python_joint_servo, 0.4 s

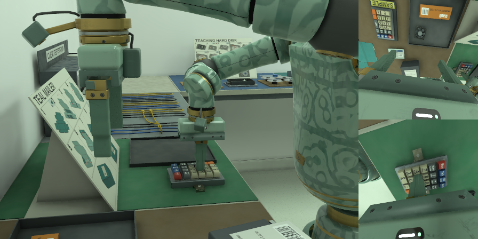R joints 80 13 -85 104 109 -117 31, 413 2 44, 1 0 -100, 99 11 1, 0. L joints 118 49 -97 70 142 -124 65, 575 385 256, 0 0 -100, 0 -100 0, 110. Torso joints 268. Base. Camera 496 866 408, -3 -96 -27, -100 3 0
right.servo_j([1.396, 0.230, -1.482, 1.807, 1.903, -2.034, 0.547])
right.gripper.move(0.000)
left.servo_j([2.067, 0.862, -1.697, 1.230, 2.484, -2.170, 1.127])
left.gripper.move(0.110)
torso.move(0.268)
base.move(0.000, 0.000, 0.000)

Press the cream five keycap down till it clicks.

right.servo_j([1.413, 0.230, -1.461, 1.818, 1.944, -2.067, 0.570])
left.servo_j([2.067, 0.861, -1.697, 1.228, 2.484, -2.170, 1.126])
